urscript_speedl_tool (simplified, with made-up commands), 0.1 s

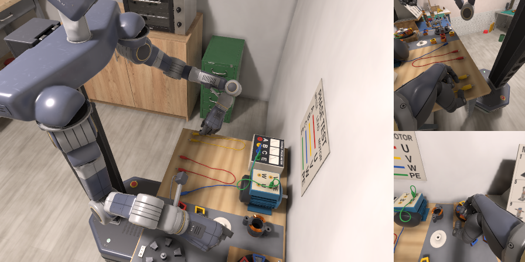R 71 733 304, 38 84 39, 83 -12 -54, 9, tips 17 30 106, 18 64 108, 6 44 74, -10 41 66, -21 39 60. L 32 889 813, -49 87 9, 21 1 98, 9, tips 17 -30 106, 18 -64 108, 6 -43 74, -10 -40 66, -22 -40 59. Base. Camera 1743, 1 74 67, 100 -1 0

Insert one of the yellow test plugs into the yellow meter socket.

right: speedl(in_tool([0.000, 0.000, 0.000, 0.00, 0.00, 0.00]), a=5)
right: rq_move(231)
right: set_thumb([0.000, 0.000, 0.000])
right: set_index([0.000, 0.000, 0.000])
right: set_middle([0.000, 0.000, 0.000])
right: set_ring([0.000, 0.000, 0.000])
right: set_little([0.000, 0.000, 0.000])
left: speedl(in_tool([0.015, -0.002, 0.038, -0.05, 0.00, 0.01]), a=5)
left: rq_move(232)
left: set_thumb([0.000, 0.000, 0.000])
left: set_index([0.000, 0.000, 0.000])
left: set_middle([0.000, 0.000, 0.000])
left: set_ring([0.000, 0.000, 0.000])
left: set_little([0.000, 0.000, 0.000])
set_base([0.000, 0.000, 0.00])
